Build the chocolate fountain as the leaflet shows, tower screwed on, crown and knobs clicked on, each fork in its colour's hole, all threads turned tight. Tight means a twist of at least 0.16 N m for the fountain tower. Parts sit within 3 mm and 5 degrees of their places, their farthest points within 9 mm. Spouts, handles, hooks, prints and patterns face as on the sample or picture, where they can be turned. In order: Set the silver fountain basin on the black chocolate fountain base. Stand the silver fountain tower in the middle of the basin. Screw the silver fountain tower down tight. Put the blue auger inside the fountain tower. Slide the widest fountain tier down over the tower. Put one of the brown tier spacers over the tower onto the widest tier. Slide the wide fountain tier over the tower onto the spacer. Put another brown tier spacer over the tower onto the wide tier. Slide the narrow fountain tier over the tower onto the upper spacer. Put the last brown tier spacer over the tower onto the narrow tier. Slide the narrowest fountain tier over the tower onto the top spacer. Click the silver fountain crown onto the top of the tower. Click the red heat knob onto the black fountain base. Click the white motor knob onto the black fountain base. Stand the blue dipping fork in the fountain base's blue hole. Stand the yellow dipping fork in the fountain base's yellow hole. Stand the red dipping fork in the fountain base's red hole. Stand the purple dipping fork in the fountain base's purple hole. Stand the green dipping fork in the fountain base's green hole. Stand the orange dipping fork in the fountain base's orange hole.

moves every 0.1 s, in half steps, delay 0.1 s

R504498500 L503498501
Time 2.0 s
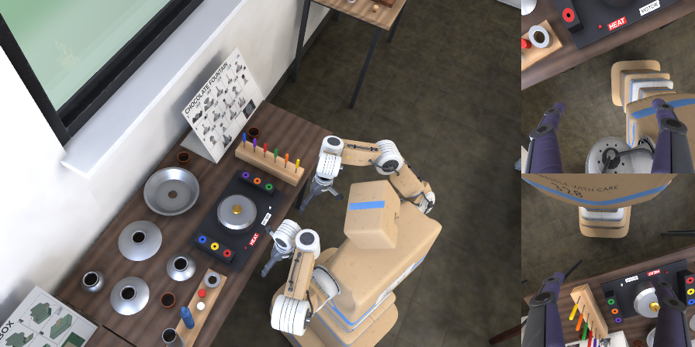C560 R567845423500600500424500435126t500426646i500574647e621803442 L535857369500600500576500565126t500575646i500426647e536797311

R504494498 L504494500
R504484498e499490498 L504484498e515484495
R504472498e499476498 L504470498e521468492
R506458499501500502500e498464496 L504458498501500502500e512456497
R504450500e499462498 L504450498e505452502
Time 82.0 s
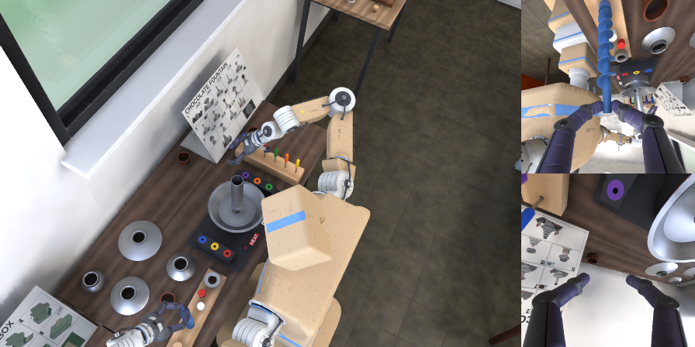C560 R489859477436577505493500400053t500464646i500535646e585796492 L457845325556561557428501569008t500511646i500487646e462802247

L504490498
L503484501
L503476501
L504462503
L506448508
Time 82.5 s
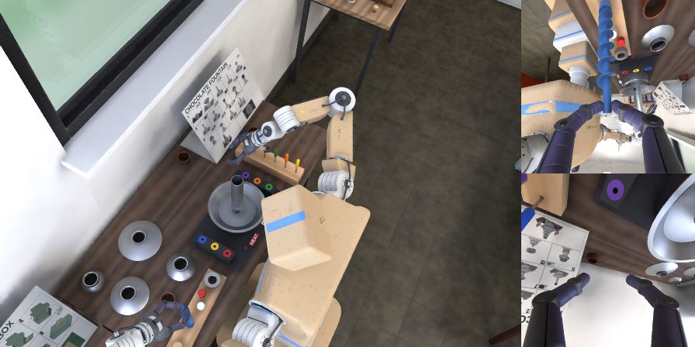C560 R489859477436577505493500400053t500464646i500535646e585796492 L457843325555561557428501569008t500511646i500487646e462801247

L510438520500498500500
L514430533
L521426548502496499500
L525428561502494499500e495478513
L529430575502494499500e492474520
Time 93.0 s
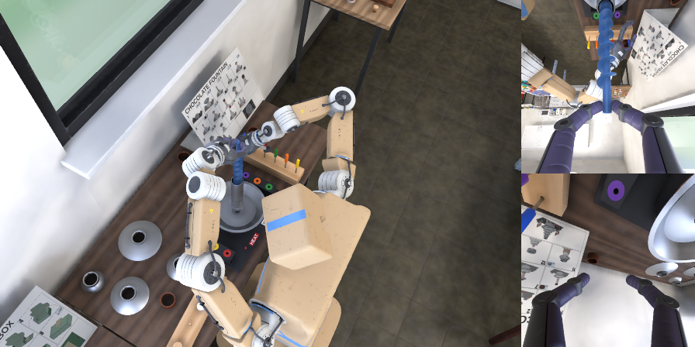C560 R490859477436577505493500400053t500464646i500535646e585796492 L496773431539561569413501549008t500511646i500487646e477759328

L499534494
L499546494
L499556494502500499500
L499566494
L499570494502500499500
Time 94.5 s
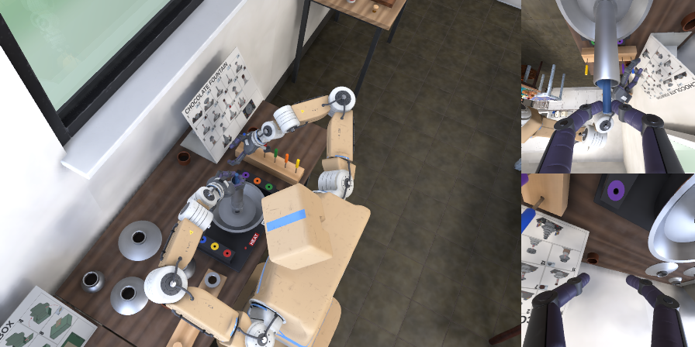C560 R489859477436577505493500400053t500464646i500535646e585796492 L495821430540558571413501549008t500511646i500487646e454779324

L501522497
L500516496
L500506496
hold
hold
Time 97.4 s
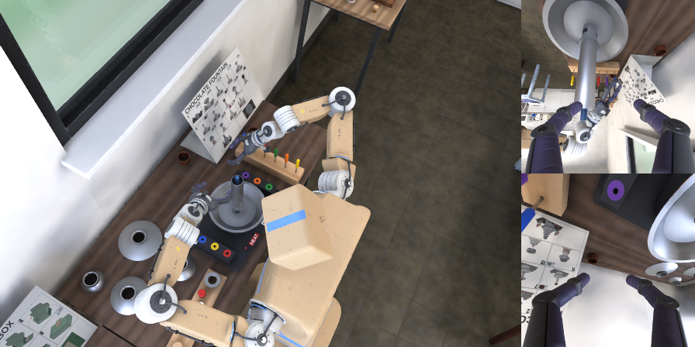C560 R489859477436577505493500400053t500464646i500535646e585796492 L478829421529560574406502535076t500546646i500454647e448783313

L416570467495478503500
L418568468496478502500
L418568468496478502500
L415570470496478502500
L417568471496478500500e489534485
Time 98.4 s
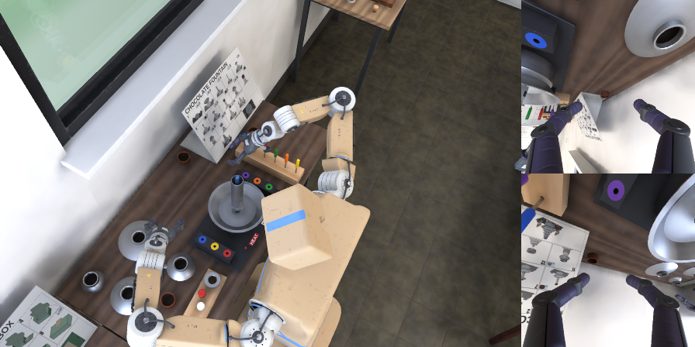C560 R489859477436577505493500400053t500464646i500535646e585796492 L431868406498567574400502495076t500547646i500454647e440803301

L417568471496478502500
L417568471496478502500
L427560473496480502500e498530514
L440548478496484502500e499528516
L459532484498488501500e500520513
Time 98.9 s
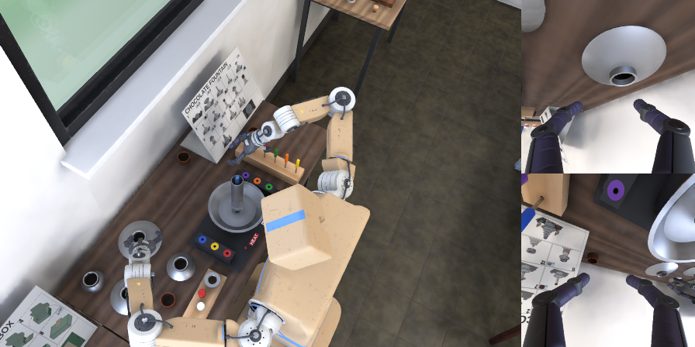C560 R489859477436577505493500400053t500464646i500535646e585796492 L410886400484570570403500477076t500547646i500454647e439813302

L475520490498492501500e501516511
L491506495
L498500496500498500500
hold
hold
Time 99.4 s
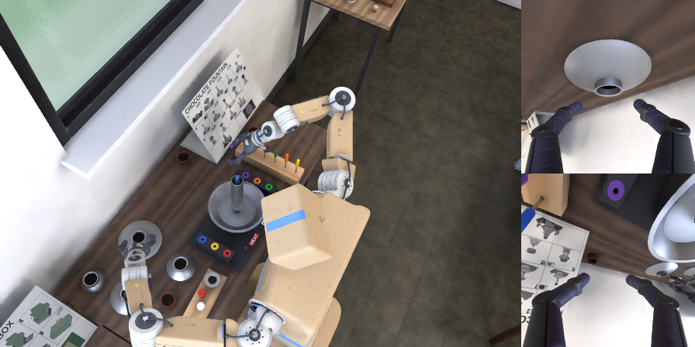C560 R489859477436577505493500400053t500464646i500535646e585796492 L405890398481571568404500473076t500547646i500454647e439816303

hold
hold
hold
L503496501
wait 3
L499504503t500496500i500505500
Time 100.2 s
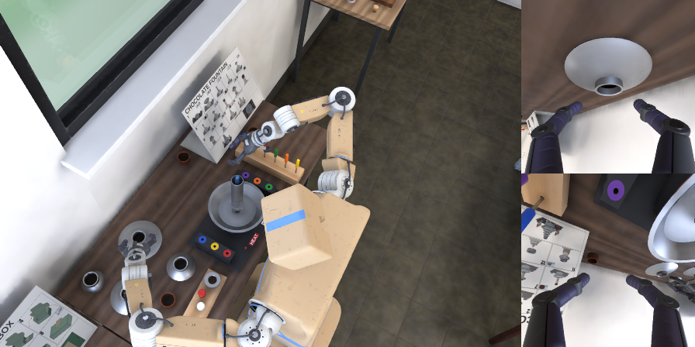C560 R489859477436577505493500400053t500464646i500535646e585796492 L405890399481571568404500473076t500547646i500454647e439816304

L498512505
L496522511t500496500i500505500
L494528516t500496500i500505500
L495530518t500496500i500505500
L494526514t500495500i500505500
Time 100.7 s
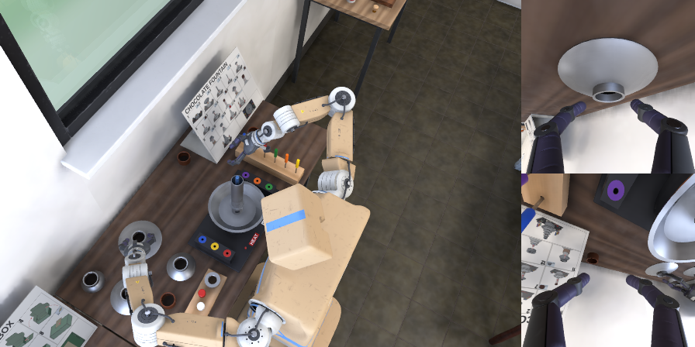C560 R489859477436577505493500400053t500464646i500535646e585796492 L403895402481571568404500473065t500541646i500460647e439819307

L495520509t500495500i500505500
L498512505t500495500i500505500
Lt500495500i500505500
Lt500495500i500505500
L501498497t500499500i500502500
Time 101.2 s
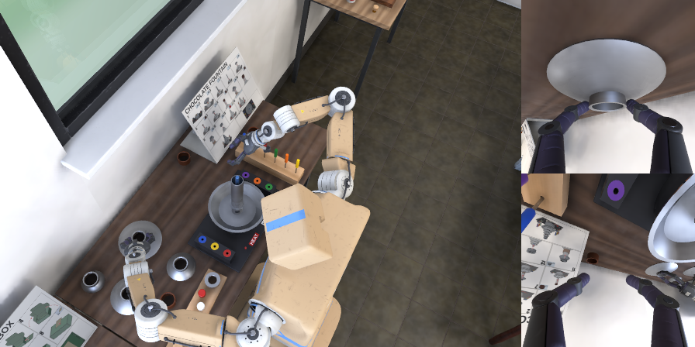C560 R489859477436577505493500400053t500464646i500535646e585796492 L402900404481570568404500473051t500534646i500466647e440823312

Lt500496499i500507499
Lt500493498i500511497
L502496499i500511498
L504484498t500493499i500511498
L506466499
L517434503501504502500
L534410506500508500500
L552404511500512500500e497434490
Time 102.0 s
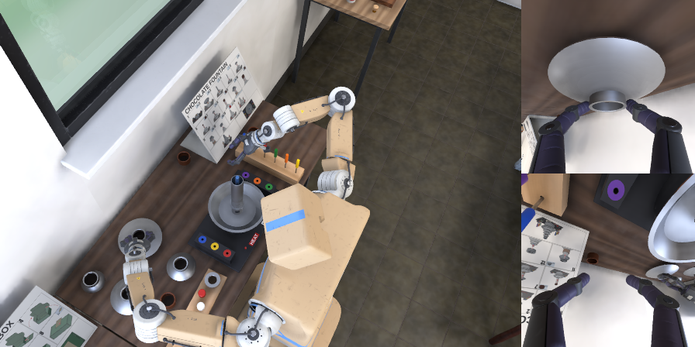C560 R489859477436577505493500400053t500464646i500535646e585796492 L403896404481571568404500473050t500533646i500467646e439819310

L563408516500512500500
L569412518500512500500
L570414517500514500500
L573414518500514500500
L573414518499514498500
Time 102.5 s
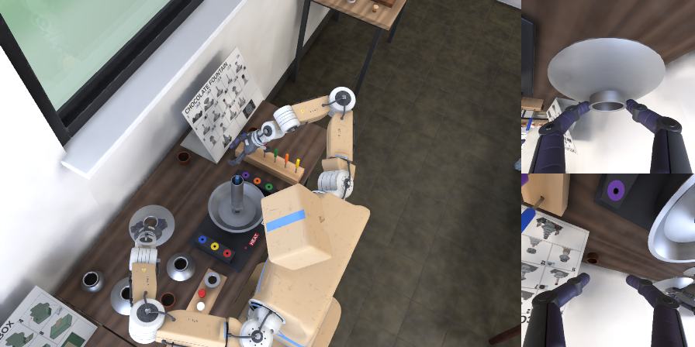C560 R489859477436577505493500400053t500464646i500535646e585796492 L420871409488570570401499483050t500533646i500467646e440804307

L573412518501512497500e515448513
L570412517502512499500e518446514
L570412517500512500500e520446515
L570416517500514500500e522452518
L570416517500514500500e524454517
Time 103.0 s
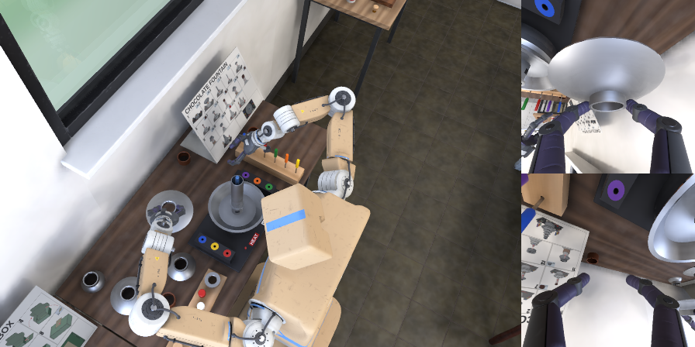C560 R489859477436577505493500400053t500464646i500535646e585796492 L438849414496570571400500494050t500533646i500467646e444790309

L573414518500514500500e527452520
L570414517500512500500e530452521
L570414517500512500500
L570414515502512499500
L570416517502512499500
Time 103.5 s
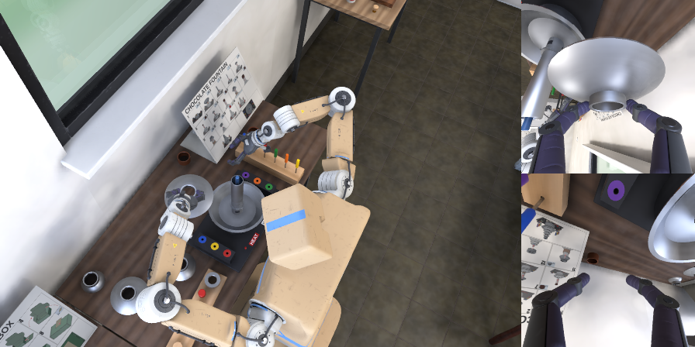C560 R490859477436577505493500400053t500464646i500535646e585796492 L457827419503571571400499506050t500533646i500467646e452777313

L576422519500512500500
L583436520499512498500
L594462524500514500500
L599492526500514500500
L596518525502512499500e523498542
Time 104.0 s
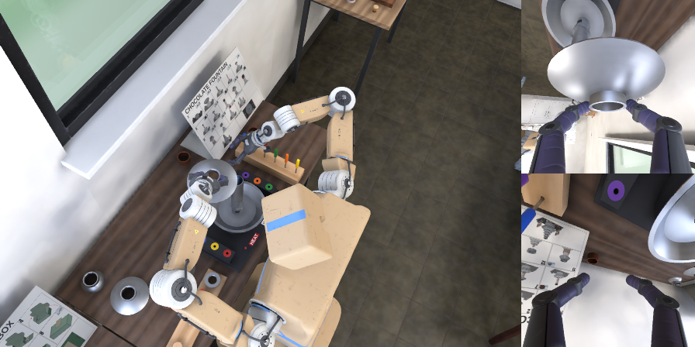C560 R490859477436577505493500400053t500464646i500535646e585796492 L478811425511571570401500517050t500533646i500467646e461768320

L588532522502512499500
L559536512
L530532503
L510524497
L503512496
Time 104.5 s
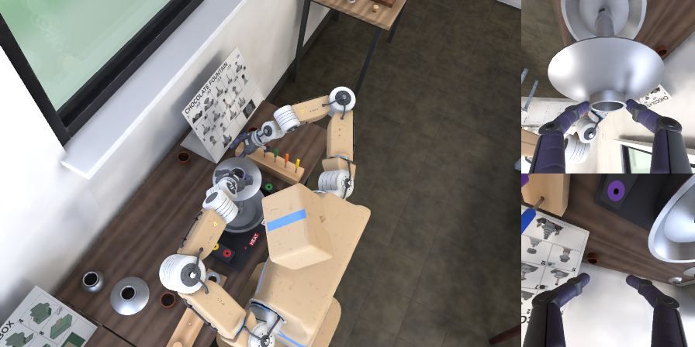C560 R490859477436577505493500400053t500464646i500535646e585796491 L496818430516571569403499524050t500533646i500467646e465769329

L503504496
hold
hold
hold
hold
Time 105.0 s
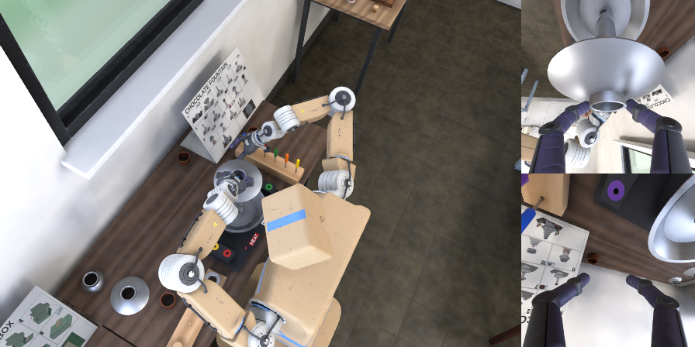C560 R490859477436577505493500400053t500464646i500535646e585796492 L497821430517570569403500524050t500533646i500467646e464770329

hold
hold
L500496496
hold
hold
L500496496
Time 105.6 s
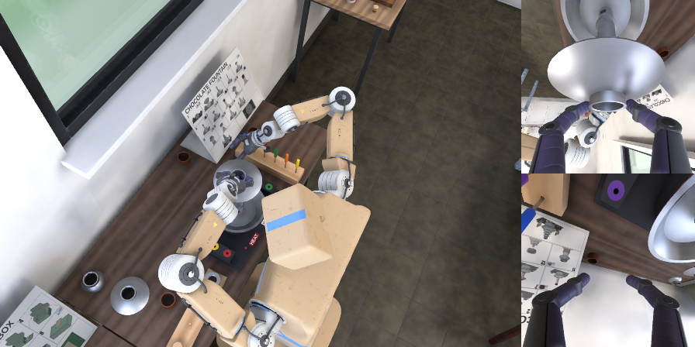C560 R489859477436577505493500400053t500464646i500535646e585796492 L496821430517570569403500524050t500533646i500467646e464770329

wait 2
L501498497
L501502497
L501504497
L500506496
L498506496
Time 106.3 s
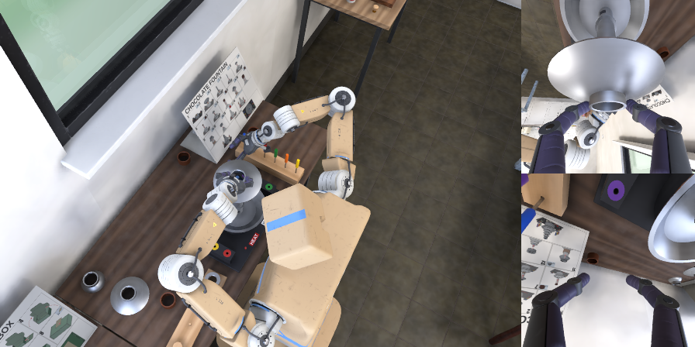C560 R489859477436577505493500400053t500464646i500535646e585796492 L496822430517570569403500524050t500533646i500467646e464770329

L499506498
L501506497
L501506497
L501506497
L501506497
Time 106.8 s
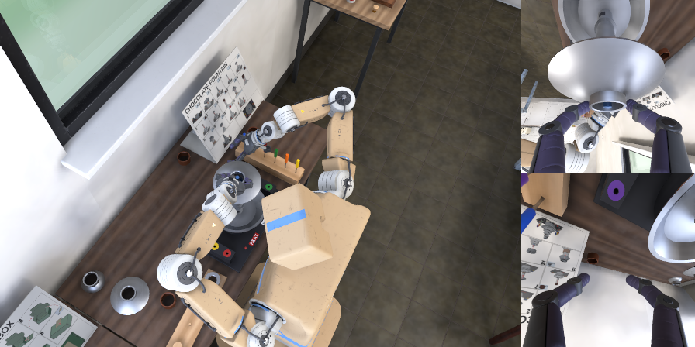C560 R490859477436577505493500400053t500464646i500535646e585796492 L496824430517570569403500524050t500533646i500467646e463771330

L502506495
hold
L500500496
hold
hold
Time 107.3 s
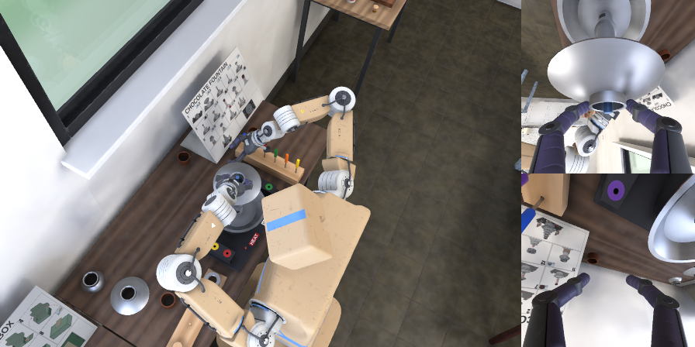C560 R490859477436577505493500400053t500464646i500535646e585796492 L496826430517571569403500524050t500533646i500467646e462772330

hold
L501504497
L501518497
L501538497
L503556496
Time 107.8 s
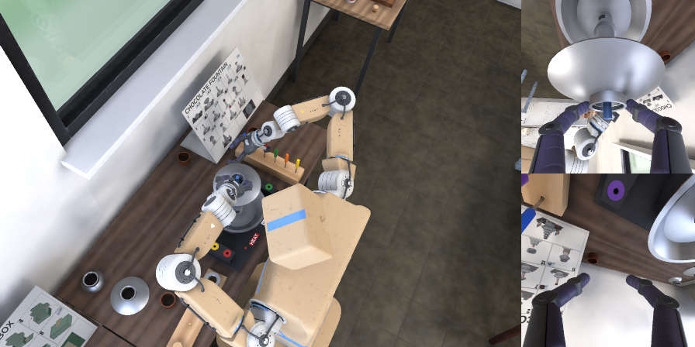C560 R490859477436577505493500400053t500464646i500535646e585796492 L496829430517570569403499524050t500533646i500467646e462773331

L503570496e484534517
L500576496e484538519
L500578496e483544519
L501578497e484550521
L501580497e485552520
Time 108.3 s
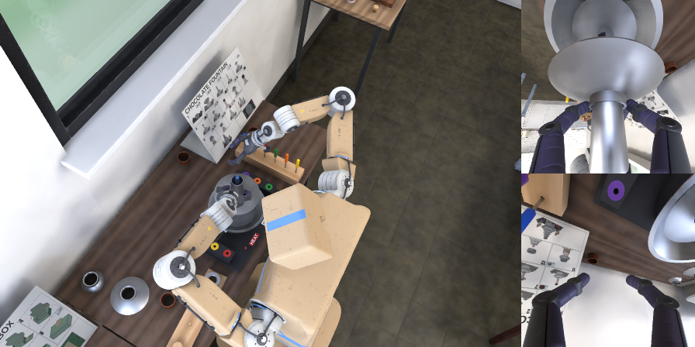C560 R490859477436577505493500400053t500464646i500535646e585796492 L496846430517570569403500524050t500533646i500467646e458782335

L503576496e487552519
L502570495e488550517
L500558496e491544513
L500536496e495528507
L501518497e498516505
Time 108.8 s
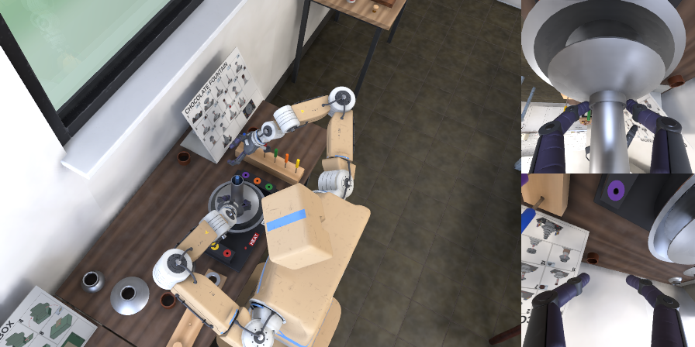C560 R489859477436577505493500400053t500464646i500535646e585796492 L496867430517571569403500524050t500533646i500467646e455795340

Le499508503
L501498497
hold
hold
R486494489501506502500t500489500i500512500 Lt500496499i500505499
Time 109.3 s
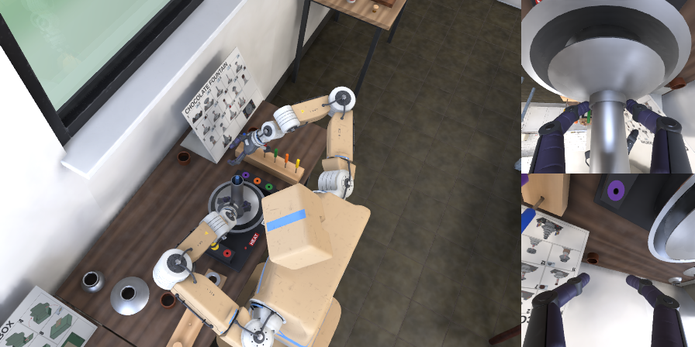C560 R490859477436577505493500400053t500464646i500535646e585796492 L496869430517570569403500524050t500533646i500467646e454797340

R468492484502514504500 L500496496t500501500i500501500
R439488494503522505500t500491500 L498488486t500502500i500498500
R415486508503528507500i500504500 L494476474t500504500i500496500
R405486519506530508500 L488460457t500507500i500493500
R402488527506530508500e397478465 L482450440498498501500t500506500e484456443
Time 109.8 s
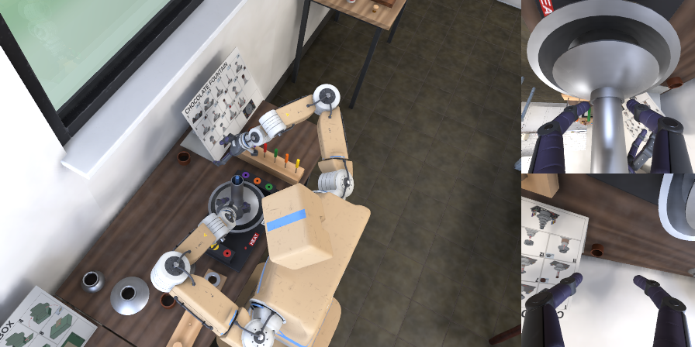C560 R475857478435574517476501403076t500453646i500546646e570790489 L495866427517570569403500524056t500537646i500464647e453795338

R404488531504530509500e401486461 L468454424497496499500t500503500i500497500e480460425
R406494532504532509500 L451470412497494499500e472474409
R418520528504532509500 L439486410497492499500
R432550524505532511500 L433494410496492502500
R455576517507532510500 L432500413496492500500
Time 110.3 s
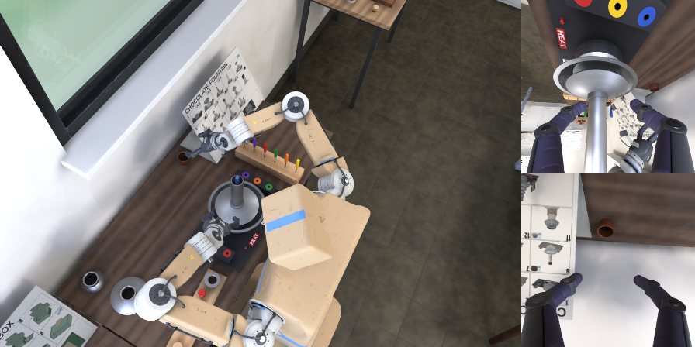C560 R451859487438569537450502413076t500453646i500546646e544788479 L483858407513571569402500519065t500541646i500460647e447787317

R474592510506532508500 L431500411496494500500
R481602507506530508500 L430500409496492500500e494516385
R483602506504530509500 L430498409498492501500e506516388
R487590506504526509500 L432498413498492501500e514516391
R489576505503522507500 L432498413496492502500
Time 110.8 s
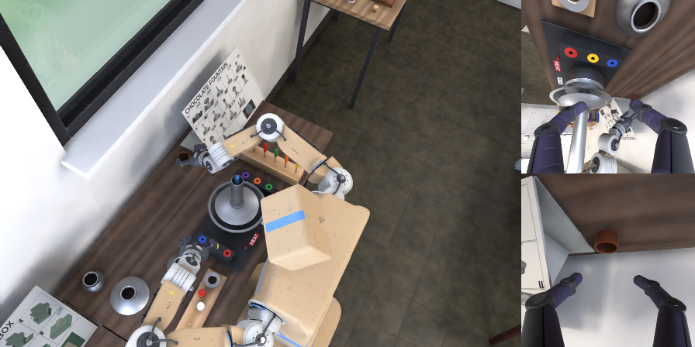C560 R444883490446563556429501430076t500453646i500546646e526805470 L464858384508573568401500512065t500541646i500460647e444791288

R493550503503516505500 L434500414496492500500
R499530503501510502500 L433500415496492500500
R503512501 L433498415496492500500
L433498415496492502500
L432498413496492502500
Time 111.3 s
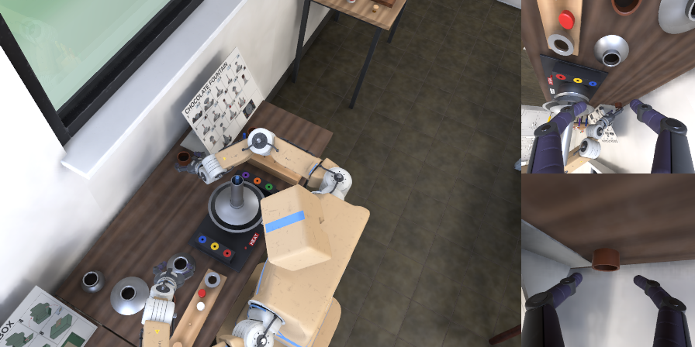C560 R442894490450561562422500437076t500453646i500546646e519817463 L445859362504575567400500505065t500541646i500460647e451798263

L433498417496494500500
L440498425496494500500e525510468
L450498437496494502500
L466498456
L481498474498496501500
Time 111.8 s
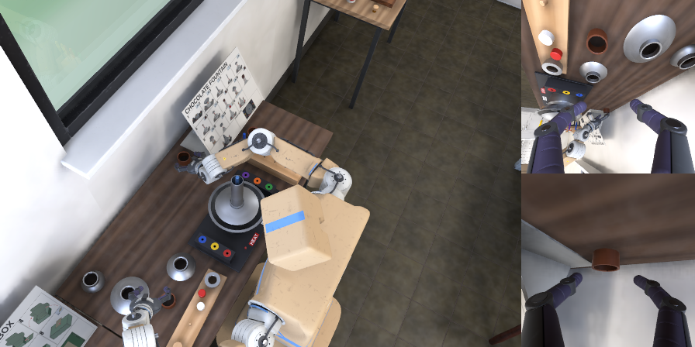C560 R442894490450561562422500437076t500453646i500546646e519817463 L429859342500576565400500500065t500541646i500460647e459804250

L493498490
L499496498
hold
hold
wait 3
R504498503 L504496505
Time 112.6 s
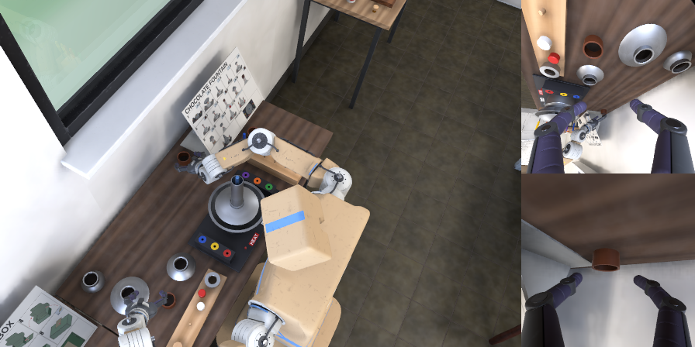C560 R442894490450561562422500437076t500453646i500546646e519817463 L427859340499576565400500498065t500541646i500460647e460805248

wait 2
R503496501
hold
Rt500504500i500496500
R500502504t500505500i500495500
R498510510t500505500i500495500
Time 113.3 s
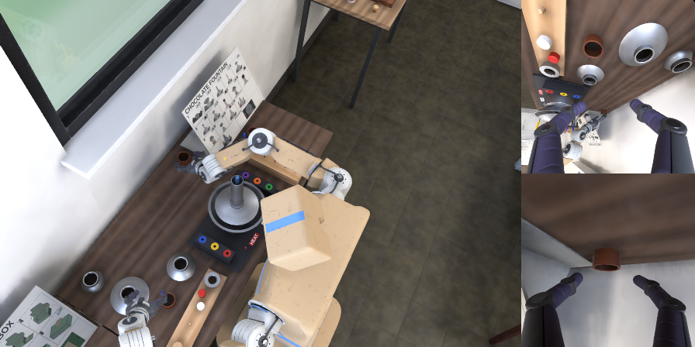C560 R442894491450561562422500437073t500455646i500545646e519817463 L427859340499576565400500498065t500541646i500460647e460805249

R494520514t500505500i500495500
R492528520t500505500i500495500
R492530524t500505500i500495500
R491528522501500502500t500505500i500495500
R493520517t500505500i500495500
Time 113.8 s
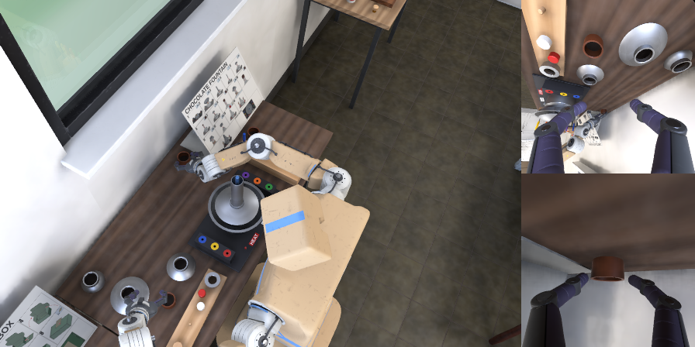C560 R440900496450561562422500438058t500463646i500538646e519823462 L427859340499576565400500498065t500541646i500460647e460805249

R496514511t500505500i500495500e498528492
R501506506t500505500i500495500e502520499
Rt500502500i500497500
Rt500504499i500492499
Rt500505499i500491499
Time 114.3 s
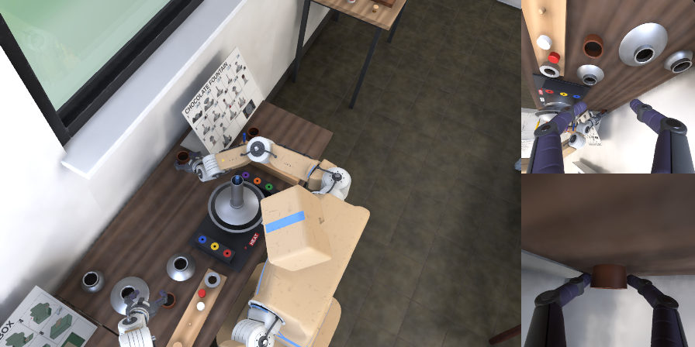C560 R438903498450560562422500438049t500467646i500534647e519827461 L427859340499576565400500498065t500541646i500460647e460805249

Rt500506499i500490499
hold
R501488497
R498474492
R496452482500496500500
R494434474500490500500
R501426471500480500500
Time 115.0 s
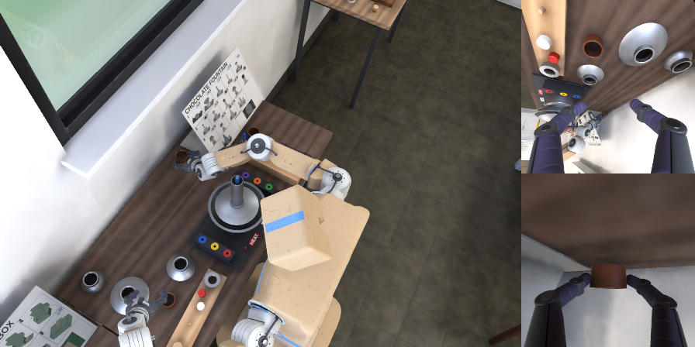C560 R437897495449560561423500436049t500467646i500533647e519824462 L427859341499576565400500498065t500541646i500460647e460805249

R514428469500470500500
R528434466500464500500
R539438466500462500500
R545440465499462498500 L503498501
R547440464499462498500
